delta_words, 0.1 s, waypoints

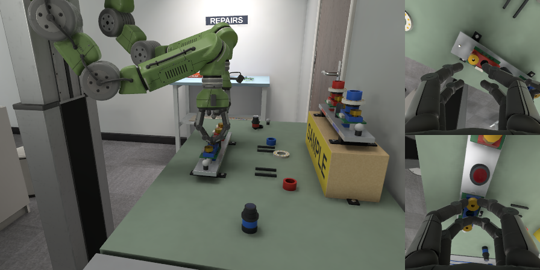R 26 280 777, 0 99 -12, 100 0 2, 14, tips 19 -14 145, 18 16 146, -18 4 141, -18 -5 141. L 45 247 949, -9 100 -3, 30 0 -95, 33, tips 19 24 146, 18 -25 147, -18 -24 147, -18 24 146. Base. Camera 366, -1 33 95, 100 2 0

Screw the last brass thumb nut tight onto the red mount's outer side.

R right 1 up 1 near 4 tipaway 0 close 14t500516493i499475489m500483491r500517491 L right 0 ccw 1 open 1i500500499m500500500r500500500 B501500500
